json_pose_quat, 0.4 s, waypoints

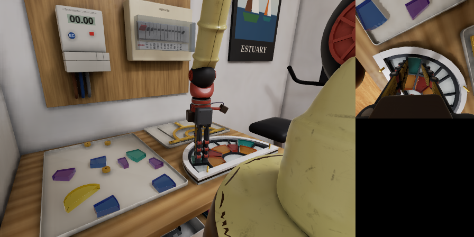R 394 -280 40, 0 0 -100, 74 -67 0, 41. Base. Camera 92 251 361, 57 -76 -30, -80 -60 0
{"arm": {"position": [0.394, -0.280, 0.040], "rotation": [0.000, 0.913, 0.408, 0.000], "gripper": 0.041}, "base": [0.000, 0.000, 0.000]}

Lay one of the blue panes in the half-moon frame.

{"arm": {"position": [0.394, -0.277, 0.047], "rotation": [0.003, 0.914, 0.406, -0.001], "gripper": 0.042}}
